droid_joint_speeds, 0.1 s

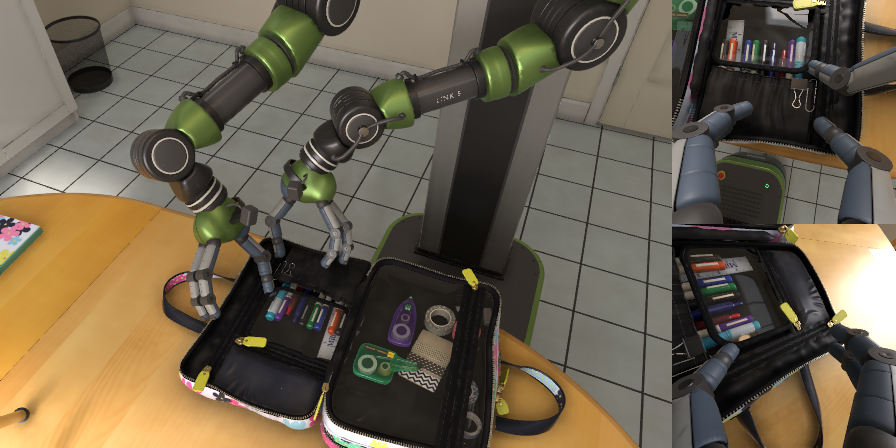R joints 18 22 54 31 -96 -24, 613 -246 61, 54 50 -68, 84 -31 44, 101, tips 0 -60 145, 12 58 147, -12 58 147. L joints -54 18 60 -8 -33 141, 487 -202 49, 54 15 -83, 10 -99 -11, 78, tips 0 42 145, 12 -42 146, -12 -64 143. Torso joints 705. Camera 991 78 715, -63 -28 -72, -40 92 0

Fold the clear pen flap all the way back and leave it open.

[-0.01, 0.00, 0.01, 0.00, 0.00, 0.00, 0.19, 0.000, 0.000, 0.000, 0.000, 0.000, 0.000, 0.000, 0.000, 0.000, 0.00, -0.01, 0.01, 0.00, 0.00, 0.00, 0.50, 0.000, 0.000, 0.000, 0.000, 0.000, 0.000, 0.000, 0.000, 0.000, 0.000]
